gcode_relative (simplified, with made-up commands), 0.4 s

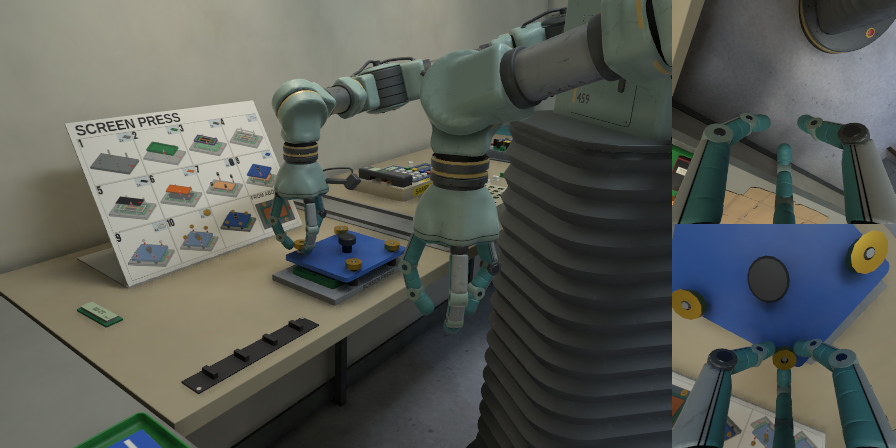R 579 -98 860, 0 0 -100, 73 69 0, 27, tips 0 -20 147, 18 10 147, -20 11 147. L 452 291 921, 0 0 -100, -96 -29 0, 36, tips 0 26 146, 23 -13 147, -23 -13 147. Base. Camera 675 832 1229, -16 -93 -34, -99 16 0

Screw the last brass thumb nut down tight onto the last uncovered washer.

T1 G91 G1 X0.0 Y0.0 Z0.0 A0.0 B0.0 C0.0 S8.0
T1 M100 (thumb) 0.0 6.3 -3.0
T1 M100 (index) -9.3 -5.4 -4.3
T1 M100 (middle) 9.1 -5.0 -4.5
T2 G91 G1 X0.0 Y0.0 Z0.0 A0.0 B0.0 C0.0 S36.7
